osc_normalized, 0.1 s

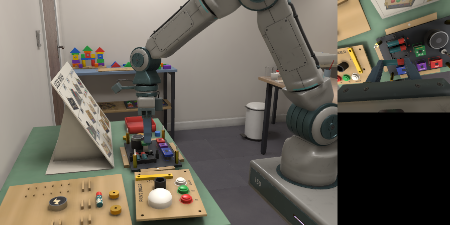R 477 -187 91, 1 11 -99, -23 -97 -11, 49. Base. Camera 640 666 423, -25 -93 -29, -97 26 0

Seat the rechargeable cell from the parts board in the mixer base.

[-0.007, -0.009, -0.058, 0.002, -0.010, 0.060, 0.30, 0.000, 0.000, 0.000]
